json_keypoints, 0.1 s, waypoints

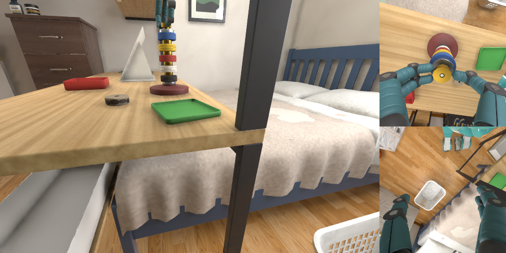R 335 -161 363, 0 0 -100, 0 100 0, 126, tips 0 -75 146, 12 74 147, -12 74 147. L 602 434 200, -1 1 -100, -55 -84 0, 33, tips 0 25 129, 12 -25 131, -12 -25 131. Base. Head 34 23. Camera 167 52 106, 76 52 -39, 56 -83 0
{"right": {"points": [335.1, -161.2, 483.0, 335.1, -234.3, 363.1, 335.1, -88.2, 363.0], "thumb": [0.0, -74.9, 145.6], "index": [11.5, 73.6, 146.7], "middle": [-11.5, 73.6, 146.7]}, "left": {"points": [602.8, 433.1, 320.2, 587.1, 412.1, 200.2, 616.0, 456.4, 200.3], "thumb": [0.0, 25.4, 129.2], "index": [11.5, -24.7, 130.7], "middle": [-11.5, -24.5, 130.9]}, "base": [0.0, 0.0, 0.000], "head": [0.594, 0.398]}

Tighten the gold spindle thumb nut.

{"right": {"points": [335.2, -161.1, 482.6, 335.2, -234.2, 362.6, 335.2, -88.1, 362.6]}, "left": {"points": [605.4, 433.1, 320.2, 614.5, 408.4, 200.0, 594.2, 459.0, 200.4], "thumb": [0.0, 26.5, 129.2], "index": [11.5, -24.6, 130.6], "middle": [-11.5, -24.5, 130.8]}, "head": [0.592, 0.397]}
